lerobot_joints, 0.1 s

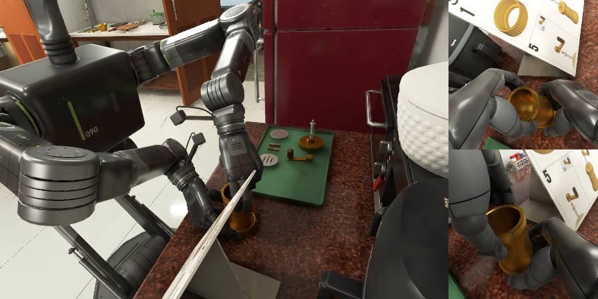R joints 99 7 -120 114 -145 100 15, 490 -7 15, 66 36 -65, 48 -88 0, 47, tips 15 4 125, 15 87 125, 6 45 62, -10 42 56, -22 42 51. L joints 113 27 -109 104 80 -45 40, 495 -1 92, 0 0 -100, -71 70 1, 56, tips 16 -12 124, 24 -82 125, 6 -82 125, -10 -42 56, -22 -42 51. Torso joints 238. Base. Camera 736 -359 513, -48 67 -57, 85 52 -10
{"right_j1.pos": 99.0, "right_j2.pos": 7.3, "right_j3.pos": -120.3, "right_j4.pos": 114.1, "right_j5.pos": -145.1, "right_j6.pos": 100.0, "right_j7.pos": 15.1, "right_grip.pos": 49, "right_thumb_x.pos": 15.2, "right_thumb_y.pos": 4.4, "right_thumb_z.pos": 124.5, "right_index_x.pos": 15.1, "right_index_y.pos": 87.2, "right_index_z.pos": 125.4, "right_middle_x.pos": 6.0, "right_middle_y.pos": 44.8, "right_middle_z.pos": 62.4, "right_ring_x.pos": -10.1, "right_ring_y.pos": 42.4, "right_ring_z.pos": 55.8, "right_little_x.pos": -22.0, "right_little_y.pos": 42.0, "right_little_z.pos": 50.7, "left_j1.pos": 113.4, "left_j2.pos": 27.3, "left_j3.pos": -109.0, "left_j4.pos": 104.3, "left_j5.pos": 80.1, "left_j6.pos": -45.5, "left_j7.pos": 40.0, "left_grip.pos": 58, "left_thumb_x.pos": 15.9, "left_thumb_y.pos": -11.7, "left_thumb_z.pos": 124.3, "left_index_x.pos": 23.7, "left_index_y.pos": -82.2, "left_index_z.pos": 125.2, "left_middle_x.pos": 6.5, "left_middle_y.pos": -82.4, "left_middle_z.pos": 125.0, "left_ring_x.pos": -10.0, "left_ring_y.pos": -42.1, "left_ring_z.pos": 56.1, "left_little_x.pos": -21.9, "left_little_y.pos": -41.7, "left_little_z.pos": 50.6, "t1.pos": 238.0, "forward.pos": 0.0, "left.pos": 0.0, "turn_left.pos": 0.0}

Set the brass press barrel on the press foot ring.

{"right_j1.pos": 99.1, "right_j2.pos": 7.4, "right_j3.pos": -120.2, "right_j4.pos": 114.2, "right_j5.pos": -145.1, "right_j6.pos": 99.9, "right_j7.pos": 15.1, "right_grip.pos": 33, "right_thumb_x.pos": 16.0, "right_thumb_y.pos": 14.5, "right_thumb_z.pos": 124.6, "right_index_x.pos": 16.0, "right_index_y.pos": 77.1, "right_index_z.pos": 125.4, "right_middle_x.pos": 6.0, "right_middle_y.pos": 44.8, "right_middle_z.pos": 62.3, "right_ring_x.pos": -10.6, "right_ring_y.pos": 41.9, "right_ring_z.pos": 56.4, "right_little_x.pos": -21.2, "right_little_y.pos": 41.2, "right_little_z.pos": 51.3, "left_j1.pos": 108.5, "left_j2.pos": 29.2, "left_j3.pos": -104.0, "left_j4.pos": 98.3, "left_j5.pos": 97.1, "left_j6.pos": -44.0, "left_j7.pos": 5.6, "left_grip.pos": 42, "left_thumb_x.pos": 16.2, "left_thumb_y.pos": -28.4, "left_thumb_z.pos": 122.4, "left_index_x.pos": 22.9, "left_index_y.pos": -74.1, "left_index_z.pos": 124.6, "left_middle_x.pos": 6.5, "left_middle_y.pos": -73.7, "left_middle_z.pos": 123.5, "left_ring_x.pos": -10.1, "left_ring_y.pos": -42.3, "left_ring_z.pos": 56.0, "left_little_x.pos": -21.5, "left_little_y.pos": -41.7, "left_little_z.pos": 50.5, "t1.pos": 237.8, "forward.pos": 0.1, "left.pos": 0.0, "turn_left.pos": 0.0}
